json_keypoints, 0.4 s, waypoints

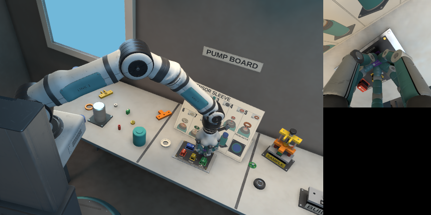R 336 -582 801, 6 -2 -100, -96 28 -6, 8, tips 0 -13 146, 14 -3 145, 5 10 144, -6 10 145, -15 -4 146. Base. Camera -483 -491 1754, 74 11 -67, 21 -98 6
{"arm": {"points": [329.1, -579.7, 920.8, 349.2, -585.7, 801.9, 322.4, -578.0, 800.2], "thumb": [0.0, -12.7, 145.7], "index": [13.6, -3.3, 144.6], "middle": [5.2, 10.2, 144.4], "ring": [-6.2, 10.0, 145.3], "little": [-14.5, -3.7, 145.8]}, "base": [0.0, 0.0, 0.000]}

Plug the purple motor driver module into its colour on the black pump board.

{"arm": {"points": [329.2, -580.6, 926.0, 353.4, -587.8, 807.2, 317.8, -577.5, 805.1], "thumb": [0.0, 11.1, 128.9], "index": [-17.1, 5.4, 120.5], "middle": [-10.9, -15.3, 120.3], "ring": [12.0, -16.3, 119.6], "little": [17.8, 5.5, 120.7]}, "base": [0.0, 0.2, 0.000]}
